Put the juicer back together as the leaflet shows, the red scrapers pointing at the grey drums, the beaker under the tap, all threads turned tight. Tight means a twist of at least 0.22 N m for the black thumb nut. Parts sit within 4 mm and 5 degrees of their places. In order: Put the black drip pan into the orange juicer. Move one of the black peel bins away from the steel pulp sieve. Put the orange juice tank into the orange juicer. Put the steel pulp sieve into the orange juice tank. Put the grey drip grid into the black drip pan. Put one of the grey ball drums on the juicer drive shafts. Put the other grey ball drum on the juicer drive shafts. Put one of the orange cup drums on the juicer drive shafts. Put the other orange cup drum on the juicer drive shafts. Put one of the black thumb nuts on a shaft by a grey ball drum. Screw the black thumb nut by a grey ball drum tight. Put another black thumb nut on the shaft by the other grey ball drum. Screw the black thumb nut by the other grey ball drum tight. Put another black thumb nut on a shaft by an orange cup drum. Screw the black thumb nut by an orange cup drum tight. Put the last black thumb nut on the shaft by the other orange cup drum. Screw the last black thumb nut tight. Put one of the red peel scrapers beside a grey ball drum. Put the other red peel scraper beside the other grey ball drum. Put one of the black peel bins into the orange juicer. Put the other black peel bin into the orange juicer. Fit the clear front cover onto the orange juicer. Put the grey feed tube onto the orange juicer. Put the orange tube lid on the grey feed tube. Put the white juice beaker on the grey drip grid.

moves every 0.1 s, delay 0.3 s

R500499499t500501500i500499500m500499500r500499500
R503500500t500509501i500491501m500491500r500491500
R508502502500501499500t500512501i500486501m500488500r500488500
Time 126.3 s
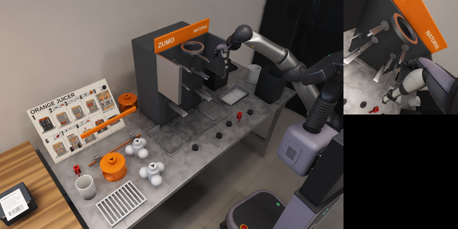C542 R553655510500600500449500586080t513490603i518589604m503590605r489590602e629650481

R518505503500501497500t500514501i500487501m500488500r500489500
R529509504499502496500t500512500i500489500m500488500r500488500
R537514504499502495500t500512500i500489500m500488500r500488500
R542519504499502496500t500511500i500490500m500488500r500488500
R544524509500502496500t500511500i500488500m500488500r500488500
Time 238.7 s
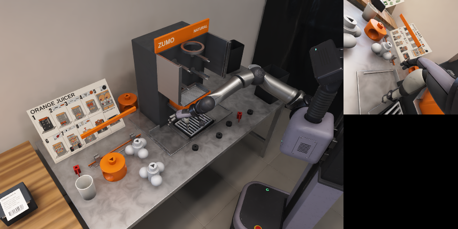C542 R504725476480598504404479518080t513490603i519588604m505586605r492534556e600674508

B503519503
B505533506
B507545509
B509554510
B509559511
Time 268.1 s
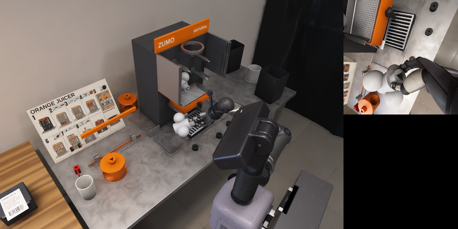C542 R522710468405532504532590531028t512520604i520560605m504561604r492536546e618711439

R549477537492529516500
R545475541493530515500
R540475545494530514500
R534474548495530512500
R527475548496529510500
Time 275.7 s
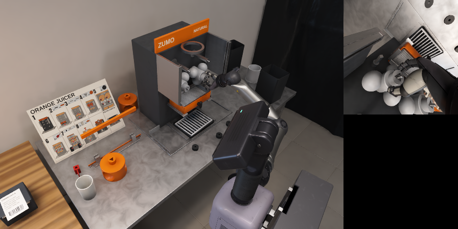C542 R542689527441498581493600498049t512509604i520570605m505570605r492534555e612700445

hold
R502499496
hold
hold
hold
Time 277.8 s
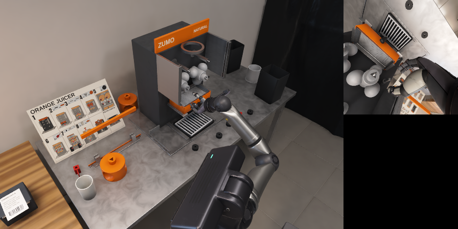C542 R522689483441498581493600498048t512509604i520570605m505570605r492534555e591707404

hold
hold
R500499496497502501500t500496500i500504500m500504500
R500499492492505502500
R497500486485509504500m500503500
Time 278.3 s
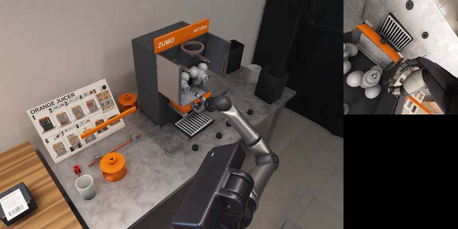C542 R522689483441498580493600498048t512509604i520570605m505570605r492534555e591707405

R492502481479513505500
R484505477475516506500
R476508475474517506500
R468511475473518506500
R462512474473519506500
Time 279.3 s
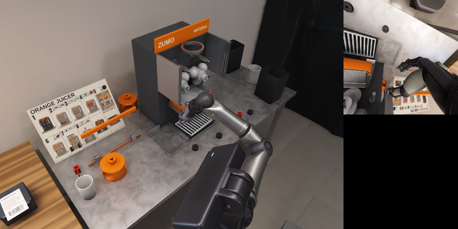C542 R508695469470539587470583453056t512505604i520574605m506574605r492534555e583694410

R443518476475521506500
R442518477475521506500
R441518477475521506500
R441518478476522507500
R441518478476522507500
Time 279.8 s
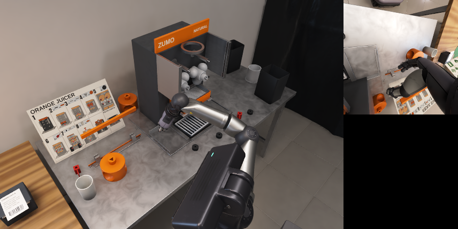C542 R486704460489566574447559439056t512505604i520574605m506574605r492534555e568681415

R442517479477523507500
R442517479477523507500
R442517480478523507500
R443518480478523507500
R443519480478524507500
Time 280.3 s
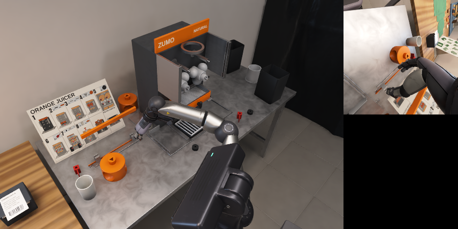C542 R463712450501587549424533444056t512505604i520574605m506574605r492534555e548676416

R443519479479524507500
R443519479480524507500
R446519479481523506500
R456516483485518505500
R468512487490513504500
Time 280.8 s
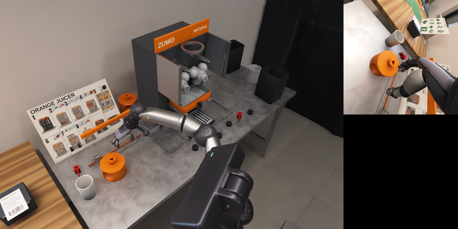C542 R439720442504598518407510466056t512505604i520574605m506574605r492534555e528678415

R482506492495508503500
hold
R497500497
hold
hold
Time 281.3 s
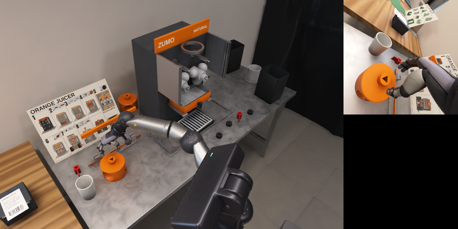C542 R424726436500600501401500486056t512505604i520574605m506574605r492534555e515683411

hold
R501505499500498500500
R501513498500496500500
R501526497500495500500
R500535497500495500500
R500536497500496500500
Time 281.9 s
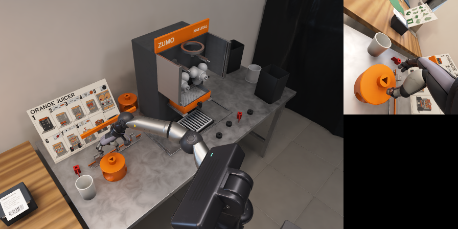C542 R424726436500600501401500486056t512505604i520574605m506574605r492534555e514684411

R500530498
R500520498
R500513498
hold
hold
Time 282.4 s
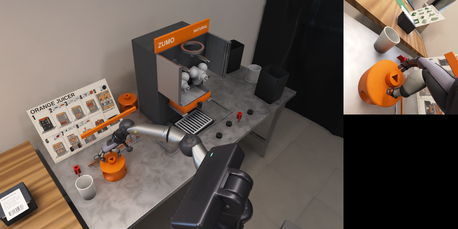C542 R424738435500600500402500480056t512505604i520574605m506574605r492534555e514690412

R500500499
Rt500506500i500496500m500496500
Rm500495500
Rt500506500i500495500
Rt500505500i500495500m500495500
Rt500504500i500495500m500495500
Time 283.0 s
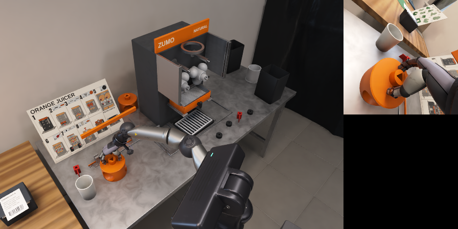C542 R424742435500600500402500480054t512506604i520573605m506573605r492534555e514691412

Rt500504500i500495500m500495500
Rt500504500i500495500m500495500
Rt500504500i500495500m500495500
Ri500499500m500496500
Rt500499500m500496500
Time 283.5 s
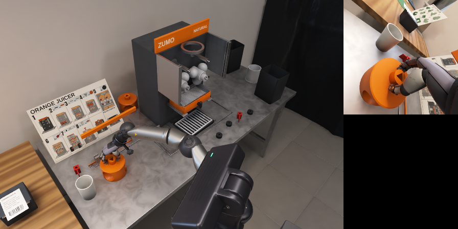C542 R424742435500600500402500480039t512514604i520565605m505566605r492534555e514691412

Rm500496500
Rt500501500i500498500m500501500
Rt501512498i499493499m500496499r500500499
R501500499t502522495i499488498m499491497r500500497
R501499499
R500494499t502521494i499490498m500488496
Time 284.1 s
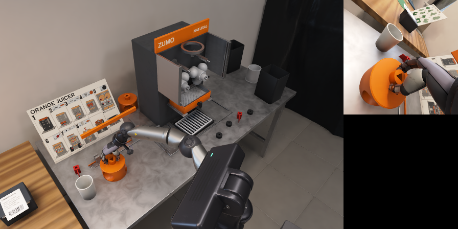C542 R424742435500600500402500480035t512515604i520564606m505561605r492534555e514691412

R500487499t502522494r500500498
R500475499t502523493i499489497m500487495r500500498
R500464498t502524492r500500498
R500463497t502525492i499488497m499486495r500500498
R500471498t502526492r500500498
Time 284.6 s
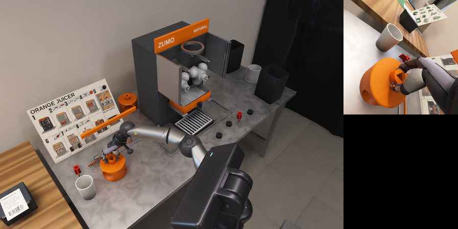C542 R424741435500600500402500480029t512518604i520560605m505560605r492534552e514691412

R500482498t502527491i498487497m500485495r500501498
hold
hold
Rm499485494r500501499
hold
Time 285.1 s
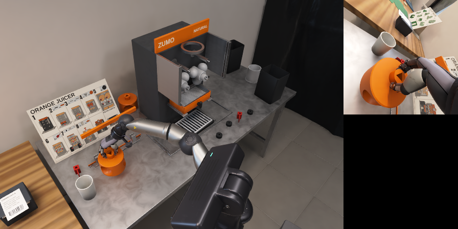C542 R424730435500600500402500480028t512518604i520560605m505559605r492535549e514686411

hold
R507491500502496501500
R515484502504491503500
R529472503507483504500
R542463504511477506500
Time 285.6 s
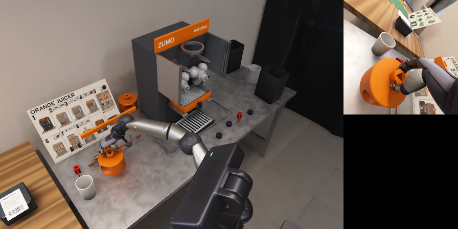C542 R424730435500600500402500480028t512518604i520560605m505559605r492536548e514686411

R552457503515473506500
R558455501517472507500
R562456499519473507500
R564458498521474506500
R565461498522476506500
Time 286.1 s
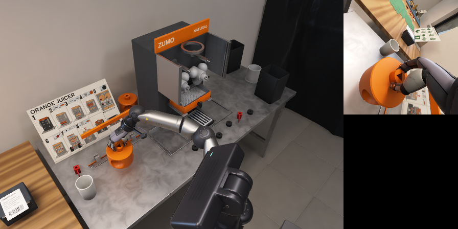C542 R438718437492599513411498455028t512518604i520560605m505559605r492536548e527682415

R566463498523478505500
R567465499524479504500
R568467500526480504500
R569470502527482503500
R569472504527483503500
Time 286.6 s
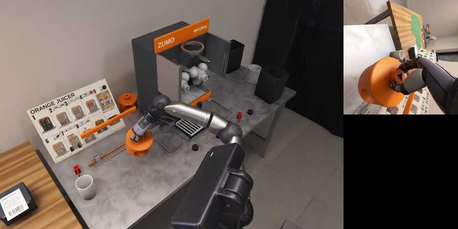C542 R463702438475590536431509428028t512518604i520560605m505559605r492536548e552679417

R569473507527484502500
R569475509528485501500
R569476512529486500500
R569477515530486499500
R567478519531487498500
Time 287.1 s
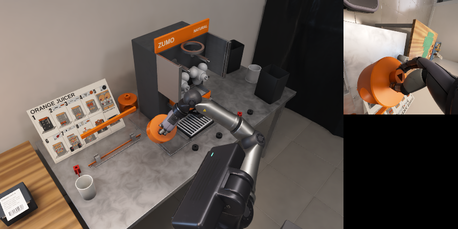C542 R490690441459571558449535421028t513518604i520560605m505559605r492536548e575686413

R566479523532488497500
R562480528532489496500
R558480532532489495500
R552480536532490493500
R545480539532491492500
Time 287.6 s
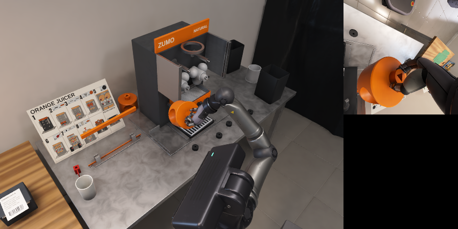C542 R517681448448544573464567435028t513519604i520560605m505559605r492536548e587698408

R536479543533492490500
R526477547532492488500
R513476549531493486500
R500475548529494485500
R491478539524495487500
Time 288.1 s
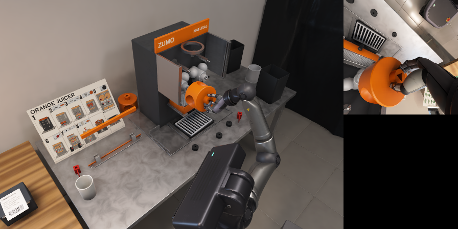C542 R536672464440516578480592466028t513519604i520560605m505559605r492536548e591703405

R488483529517497490500
R490489516510498494500t500527491r500501499
R494493507
R497496502503500499500
hold
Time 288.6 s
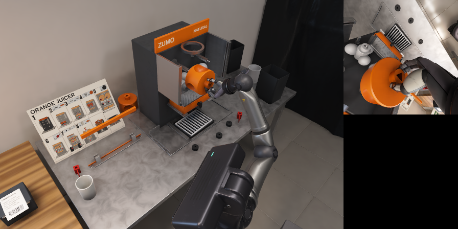C542 R536664481435502576498600496028t513519604i520560605m505559605r492536548e588697407

R499498499
R499498499501500501500
hold
R500498498501500501500
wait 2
R499498500
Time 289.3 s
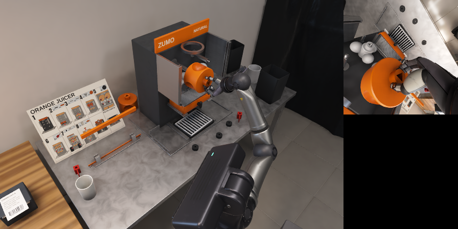C542 R535663482435500576500600500028t511519604i520560605m505560605r492537547e587696408

R497498502502500501500
R495498503503500501500
R494497504504500502500
R494497504
R495497504
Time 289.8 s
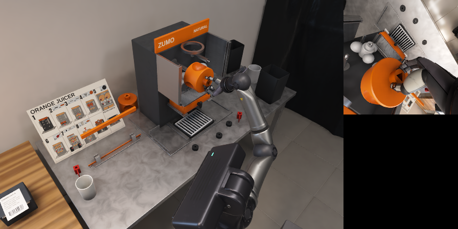C542 R535663483435499576500600500028t511519604i520560605m505560605r492537547e587696408

R495498504
R495498504t503526491
R494498504
R494498504
R494498504
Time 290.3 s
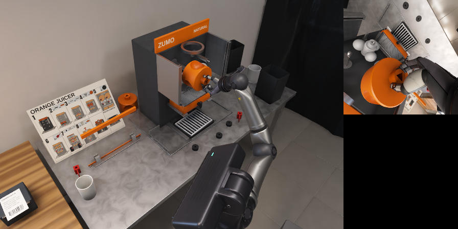C542 R533663485435497576498600503028t511519604i520560605m505560605r492537547e586695408

R495498504
R495498504
R495498504
R494498504
R494498504
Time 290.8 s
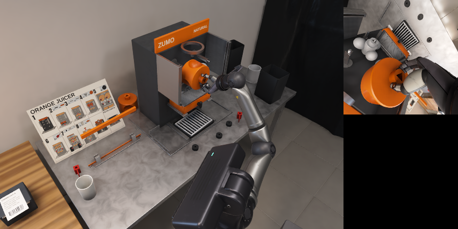C542 R531663487435497576498600503028t512519604i520560605m505560605r492537547e585694409

R495498504
R496498503
hold
hold
hold
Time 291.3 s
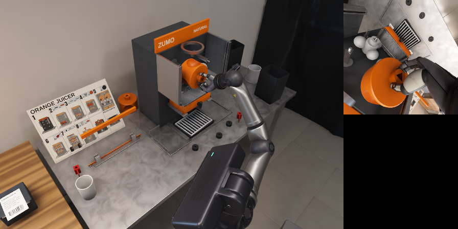C542 R529663490435497576498600503028t512519604i520560605m505560605r492537547e584692409

R496498503
R491498509
R482498518
R475498525e477484509
R471498530
R470498531
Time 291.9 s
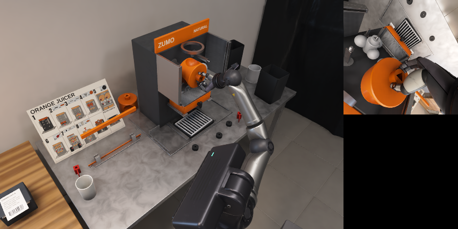C542 R528663491435497576498600503028t512519604i520560605m505560605r492537547e583691410

R474498527
R479498521
R486498513
R492498508
R496497503
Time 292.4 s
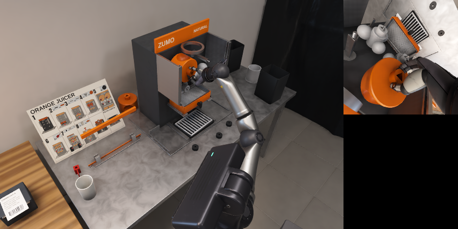C542 R517663503435497576498600503028t512519604i520560605m505560605r492537547e571683414

hold
hold
hold
R499499499501500500500t502520494i499490498m500488496
Rt500507499i500497500m500496499
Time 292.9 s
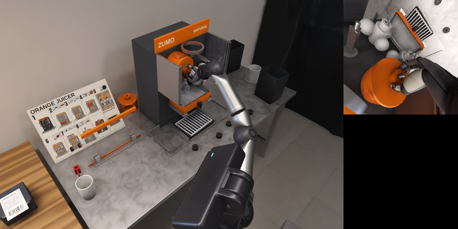C542 R514663507435497576498600503028t512519604i520560605m505560605r492537547e566680415

Rt500499500i500501500m500501500
Rt500498500i500502500m500502500
Rt500497500i500503500m500502500
Rt500496500i500504500m500503500
Rt500491500i499509500m500509500r500498504
Rt501493500i499510500m500509500r500499504
R499500500i499509500m500509500r500499504
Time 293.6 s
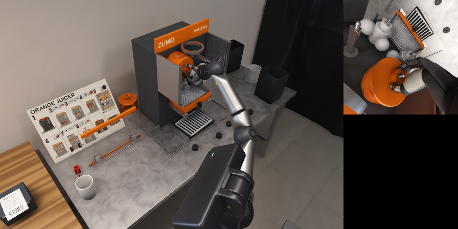C542 R514663507435496576498600503034t512517604i520563605m505563605r492537547e566680415

Rt501499500i500505499r500499504
Rm501504500r500499504
R501500497i500499500m501502500r500499504
R504500494i500495500
R511500487m500499500
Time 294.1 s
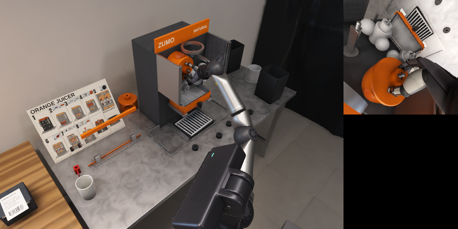C542 R514662507435496576498600503052t513509604i519575605m505573605r492535552e566680415

R518498479m500496500
R525494471502500497500
R529489466505498493500t500496500i501503500m500501500
R528477466509497486500
R526465469512495481500
